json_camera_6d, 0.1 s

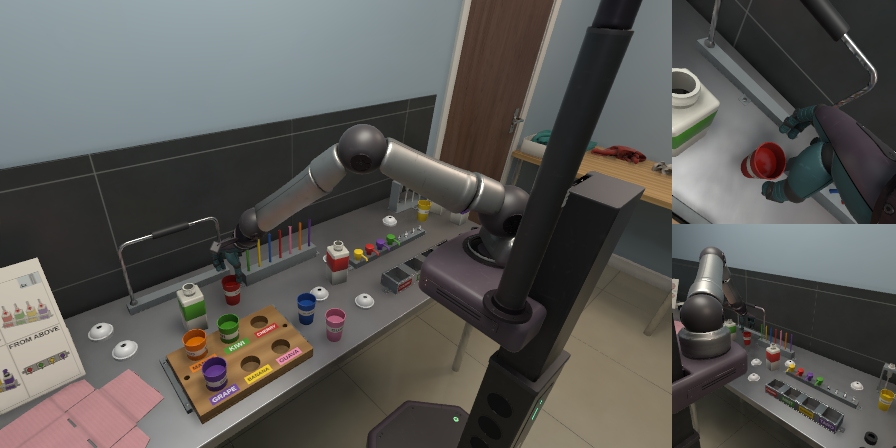R -310 140 1124, -5 85 52, -77 -36 53, 69, tips 15 5 124, 24 88 125, 6 89 125, -9 40 66, -21 39 60. Base. Camera 828, 5 -85 -52
{"arm": {"position": [-0.310, 0.140, 1.124], "rotation": [-0.640, 0.371, -0.672, -0.767, -0.362, 0.530], "gripper": 0.069, "thumb": [0.015, 0.005, 0.124], "index": [0.024, 0.088, 0.125], "middle": [0.006, 0.089, 0.125], "ring": [-0.009, 0.040, 0.066], "little": [-0.021, 0.039, 0.060]}, "base": [0.000, 0.000, 0.000]}

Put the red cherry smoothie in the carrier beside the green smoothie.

{"arm": {"position": [-0.310, 0.158, 1.136], "rotation": [-0.641, 0.371, -0.672, -0.766, -0.362, 0.530], "gripper": 0.069, "thumb": [0.015, 0.004, 0.124], "index": [0.024, 0.088, 0.125], "middle": [0.006, 0.090, 0.125], "ring": [-0.010, 0.040, 0.066], "little": [-0.021, 0.039, 0.059]}, "base": [0.000, 0.000, 0.000]}
